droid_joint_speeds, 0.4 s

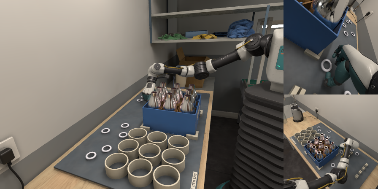R joints 30 51 64 75 -82 -58, 473 -545 939, 0 0 -100, 78 62 0, 32, tips 15 15 108, 16 79 109, 6 43 74, -10 40 66, -21 39 60. Torso joints 405. Base. Camera 1008 361 1409, -43 -83 -36, -88 47 -5

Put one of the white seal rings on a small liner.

[-0.05, -0.05, -0.07, 0.00, 0.09, -0.09, 0.66, 0.000, 0.000, 0.000, 0.000, 0.000, 0.000, 0.000, 0.000, 0.000, 0.000, 0.000, 0.000, 0.000, 0.000, 0.000, 0.000, 0.000, 0.000, 0.000]
